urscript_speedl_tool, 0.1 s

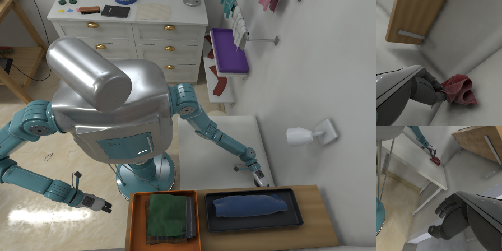R -312 979 136, 8 100 -3, 94 -8 -33, 33, tips 15 23 125, 21 71 126, 4 71 125. L 473 1033 203, 30 71 -64, -30 71 64, 0, tips 15 -41 125, 20 -52 126, 4 -47 126. Base. Camera 1079, 7 86 51, 100 -8 0

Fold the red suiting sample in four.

speedl(in_tool([0.000, 0.000, 0.000, 0.00, 0.00, 0.00]), a=5) # right
rq_move(168) # right
set_thumb([0.000, 0.000, 0.000]) # right
set_index([0.000, 0.000, 0.000]) # right
set_middle([0.000, 0.000, 0.000]) # right
speedl(in_tool([0.000, 0.000, 0.000, 0.00, 0.00, 0.00]), a=5) # left
rq_move(255) # left
set_thumb([0.000, 0.000, 0.000]) # left
set_index([0.000, 0.000, 0.000]) # left
set_middle([0.000, 0.000, 0.000]) # left
set_base([0.000, 0.000, 0.00])
